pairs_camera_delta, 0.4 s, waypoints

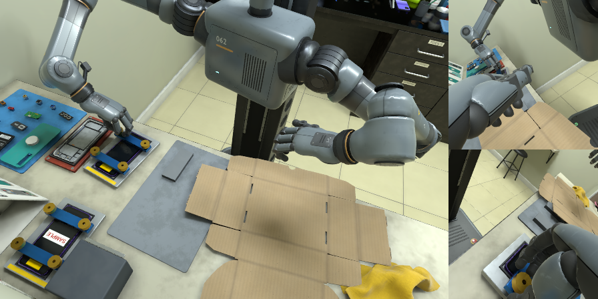R -327 -66 871, -4 63 77, 96 23 -14, 33, tips 17 22 123, 26 72 125, 6 71 124, -13 40 66. L 184 15 666, -3 44 90, 87 45 -19, 0, tips 67 -95 79, 27 -81 105, 6 -85 111, -16 -79 106. Camera 1516, 5 -64 -77

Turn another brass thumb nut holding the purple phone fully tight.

R: position x=-2 y=-11 z=-20 rotation rx=+0.4 ry=-5.1 rz=-6.1 grip=+2 thumb thumb_x=+0 thumb_y=-1 thumb_z=+0 index index_x=+1 index_y=+1 index_z=+0 middle middle_x=+0 middle_y=+1 middle_z=+0 ring ring_x=+0 ring_y=+0 ring_z=+1 | L: position x=+0 y=+0 z=+0 thumb thumb_x=-1 thumb_y=+0 thumb_z=+0 index index_x=+0 index_y=+0 index_z=+0 middle middle_x=+0 middle_y=+0 middle_z=+0 ring ring_x=+0 ring_y=+0 ring_z=-1
